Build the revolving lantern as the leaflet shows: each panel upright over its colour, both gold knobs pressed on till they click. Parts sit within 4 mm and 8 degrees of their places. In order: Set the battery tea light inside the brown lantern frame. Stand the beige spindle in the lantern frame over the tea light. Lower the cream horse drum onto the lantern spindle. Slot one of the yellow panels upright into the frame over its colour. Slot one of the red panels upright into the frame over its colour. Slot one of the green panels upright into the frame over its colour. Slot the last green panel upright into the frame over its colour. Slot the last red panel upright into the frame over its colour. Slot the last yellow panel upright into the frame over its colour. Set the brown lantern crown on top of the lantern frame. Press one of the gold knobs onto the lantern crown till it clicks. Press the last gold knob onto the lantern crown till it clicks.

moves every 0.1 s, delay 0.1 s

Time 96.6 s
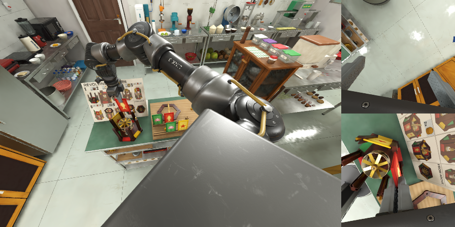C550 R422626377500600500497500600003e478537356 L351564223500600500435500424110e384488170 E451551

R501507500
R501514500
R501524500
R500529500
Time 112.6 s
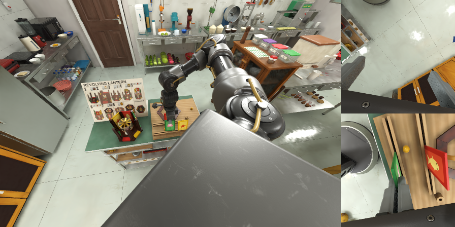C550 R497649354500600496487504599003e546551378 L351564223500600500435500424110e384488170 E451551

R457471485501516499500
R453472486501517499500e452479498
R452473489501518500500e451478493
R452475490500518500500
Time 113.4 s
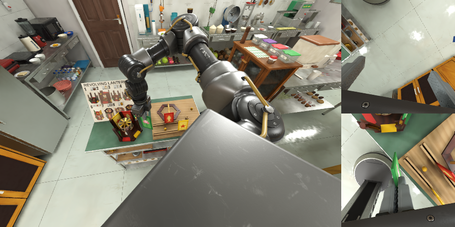C550 R461627345499600497535503594003e510534373 L351564223500600500435500424110e384488170 E451551

R448479498501517500500
R449482500501517500500e461486477
R448483502501518500500e459483472
R448485503501517500500e460488471
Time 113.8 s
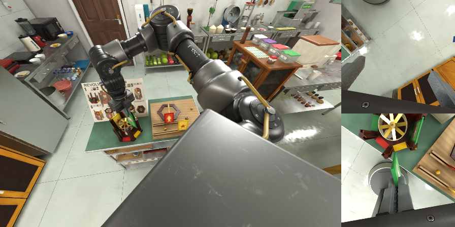C550 R440619344500600498557502582003e494528365 L351564223500600500435500424110e384488170 E451551

R446488505501517500500
R447493507501517500500
R453502509501516500500
R461511510501514501500
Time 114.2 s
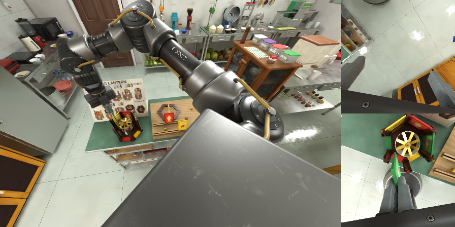C550 R418614346500600499575500566003e476526352 L351564223500600500435500424110e384488170 E451551

R475519508501510501500
R489522505501507500500
R498519502
R501512501
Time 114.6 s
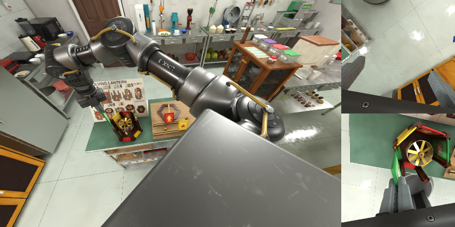C550 R407620349500600500585500553003e466533343 L351564223500600500435500424110e384488170 E451551

R501505501
hold
hold
hold
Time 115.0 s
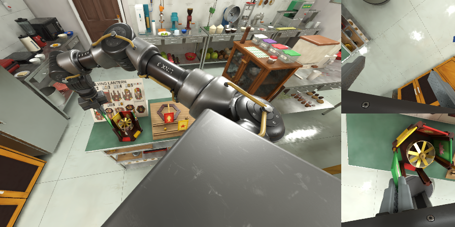C550 R406623349500600500585500552003e465536343 L351564223500600500435500424110e384488170 E451551

R501501500
R501503500
R501505500
R501506500
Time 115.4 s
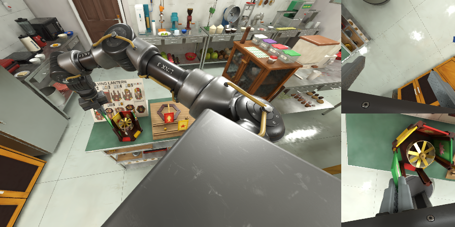C550 R407624349500600500585500552003e465536343 L351564223500600500435500424110e384488170 E451551

R500506500
R500505500
R500504500
hold
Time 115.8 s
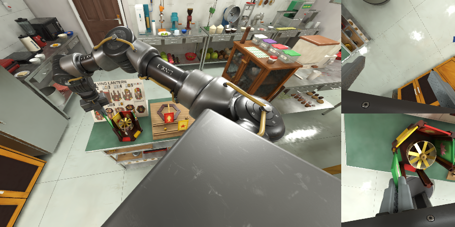C550 R407626349500600500585500552003e465538343 L351564223500600500435500424110e384488170 E451551

hold
hold
R500506500
R500514500
R500524500
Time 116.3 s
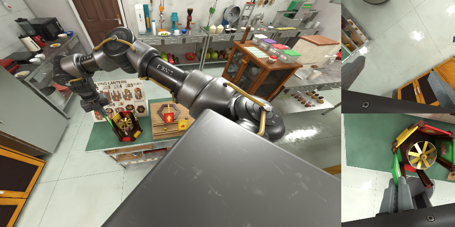C550 R407627349500600500585500552003e465538343 L351564223500600500435500424110e384488170 E451551

R500529500
R500533500
R500533500
R500533499
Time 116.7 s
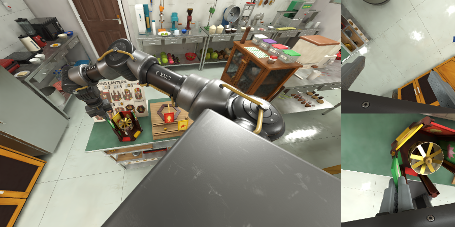C550 R407639349500600500585500552003e464546342 L351564223500600500435500424110e384488170 E451551

R501531499
R500526500
R500520500
R500514500
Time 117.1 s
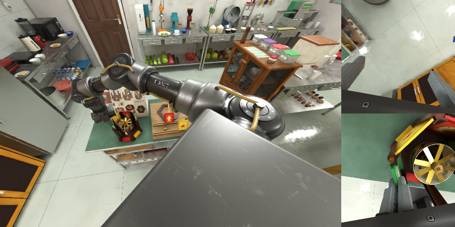C550 R407651349500600500585500552003e462556340 L351564223500600500435500424110e384488170 E451551

R501509500
R500505500
R500503500500500500513
hold
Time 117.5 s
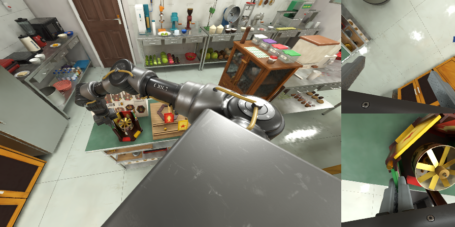C550 R407656349500600500585500552003e462559339 L351564223500600500435500424110e384488170 E451551

hold
hold
R501499500
R501492500
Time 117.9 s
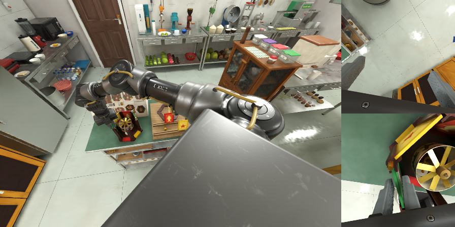C550 R407656349500600500585500552016e462559339 L351564223500600500435500424110e384488170 E451551

R501482501500499500500
R504471502500496500500
R511467503499492500514
R527471508499487500500e526466531
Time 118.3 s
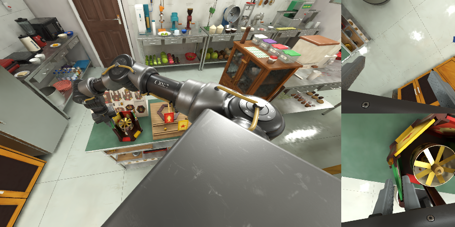C550 R407650349500600500584500554016e463554342 L351564223500600500435500424110e384488170 E451551

R542479512499483501500
R553488515499481501500
R557493517499480500500
R557497517499480500500
